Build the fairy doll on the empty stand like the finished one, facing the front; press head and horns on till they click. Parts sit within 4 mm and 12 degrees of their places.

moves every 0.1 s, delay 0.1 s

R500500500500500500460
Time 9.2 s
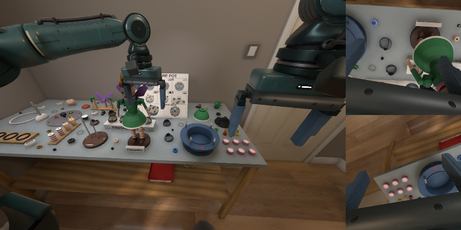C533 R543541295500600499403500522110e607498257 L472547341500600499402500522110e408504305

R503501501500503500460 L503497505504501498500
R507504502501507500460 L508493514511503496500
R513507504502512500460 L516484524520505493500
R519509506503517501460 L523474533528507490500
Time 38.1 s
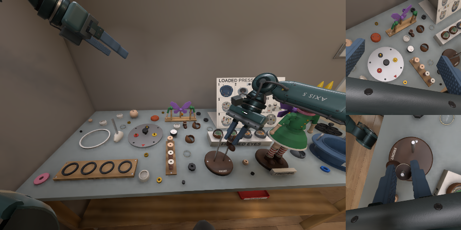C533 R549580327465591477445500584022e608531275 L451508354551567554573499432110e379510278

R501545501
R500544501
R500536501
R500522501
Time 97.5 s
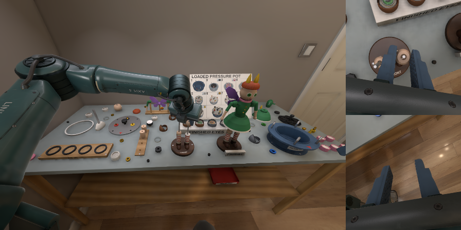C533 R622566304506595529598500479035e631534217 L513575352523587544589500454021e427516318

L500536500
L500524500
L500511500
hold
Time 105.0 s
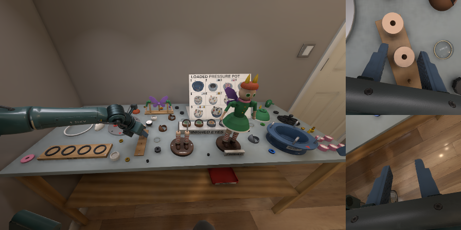C533 R622566304506595529598500479035e631534217 L455604365523587545589500454041e385535298

hold
hold
hold
L500494500
L499484500
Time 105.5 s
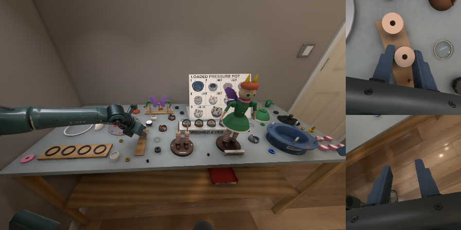C533 R622566304506595529598500479035e631534217 L455604365523587545589500454027e385535298

L501474499
L504468497
L514466491
L527466483e508484506
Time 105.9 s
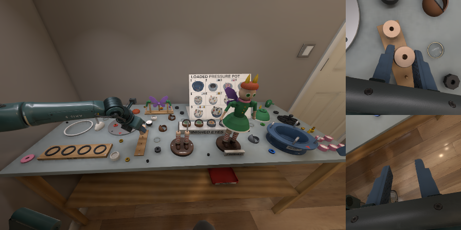C533 R622566304506595529598500479035e631534217 L456594365523586545589500454027e384533296

L537468478e515481512
L541469476499500500500e520480515
L541469476e522480515
L541469476e525479515
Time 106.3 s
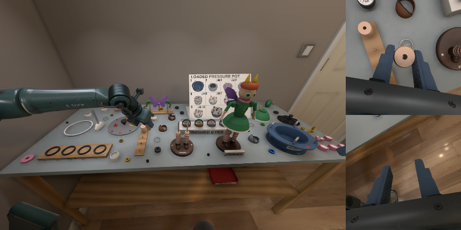C533 R622566304506595529598500479035e631534217 L469580357523587545589500454027e389526301

L541469475e528476514
L542469475
L539471477
L534475480
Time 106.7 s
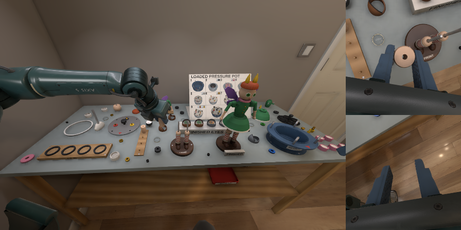C533 R622566304506595529598500479035e631534217 L487567347523587545589500454027e401516307

L523482486
L511491494
hold
hold
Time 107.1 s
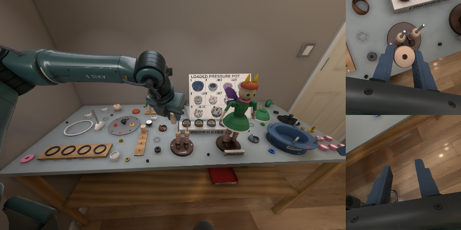C533 R622566304506595529598500479035e631534217 L497559341523587545589500454027e410510309

hold
L503502506
L506504513
L510506521
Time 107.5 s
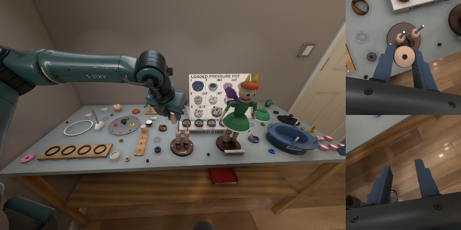C533 R622566304506595529598500479035e631534217 L497559342523587545589500454027e410510310

L512507525500501500500
L510509520
L506510511
L502506504
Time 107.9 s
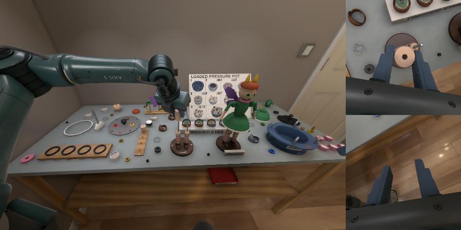C533 R622566304506595529598500479035e631534217 L501563350523587544589500453027e415513313

hold
hold
hold
L500500500499500500500
L499501500499499500500
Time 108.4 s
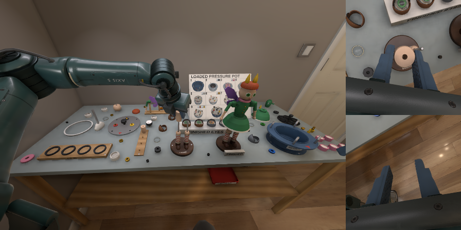C533 R622566304506595529598500479035e631534217 L502564352523587544588500453027e416513313

L499503500
L500504499
L500505500
L500505500
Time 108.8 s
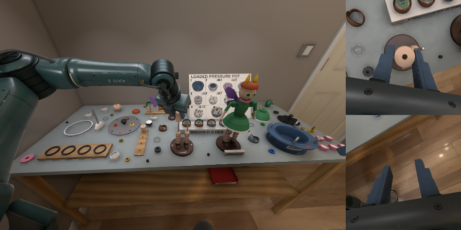C533 R622566304506595529598500479035e631534217 L502565351523587544589500454027e416514314

L500504500
L500503500
L500502500
hold
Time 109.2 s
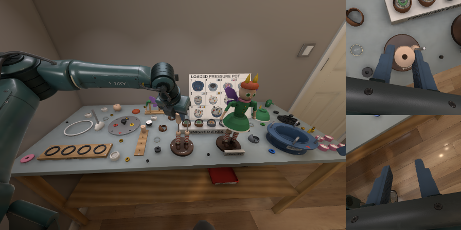C533 R622566304506595529598500479035e631534217 L502567352523587544589500454027e416515314

hold
hold
L500504499
L500512500
L500522500
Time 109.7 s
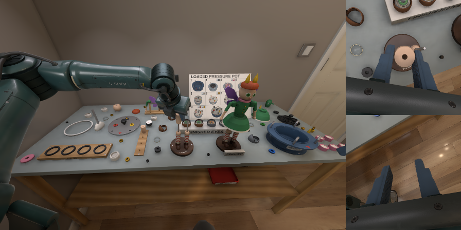C533 R622566304506595529598500479035e631534217 L502568351523587544589500454027e416515314

L500529500
L500527500
L500517500
L500508500
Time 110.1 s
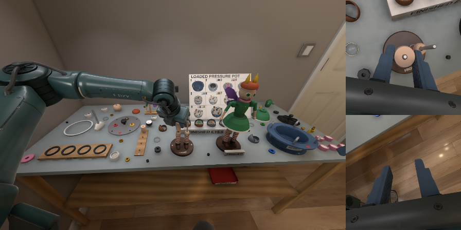C533 R622566304506595529598500479035e631534217 L502578351523587544589500454027e416520316

hold
hold
L500501500499500500519
hold
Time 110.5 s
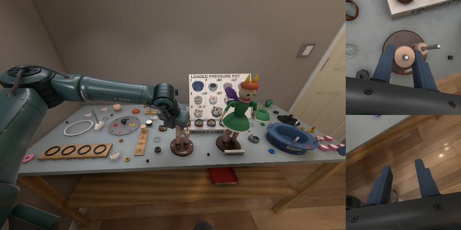C533 R622566304506595529598500479035e631534217 L502580351523587544589500454027e416521316

hold
hold
L499498499
L497492496
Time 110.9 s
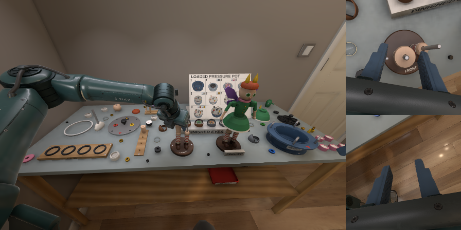C533 R622566304506595529598500479035e631534217 L502580351523587543589500454046e416521316

L495483492
L493475488
L490472487501501500500
L480476495501505500500
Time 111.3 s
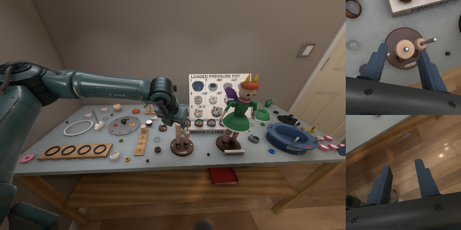C533 R622566304506595529598500479035e631534217 L500574348523587543589499454046e414518314

L470483506500511500500
L460491516500516500500e458510479
L455498522500518500500
L453500525500519500500
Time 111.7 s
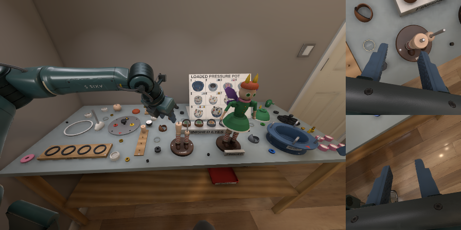C533 R622566304506595529598500479035e631534217 L488566349529587540582500442046e401519308

L453501526500520500500
L453500526501520500500
L453502525501520501500
L453505524501520501500
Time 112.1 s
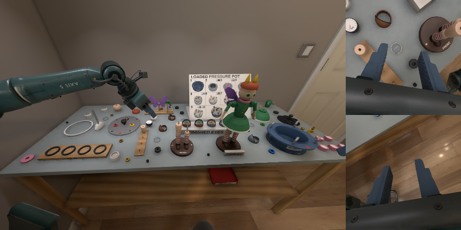C533 R622566304506595529598500479035e631534217 L469567360539587530562499422046e387527299

L454511524501519500500
L460523521501517500500
L469535517501514500500e499510500
L482541512501509501500
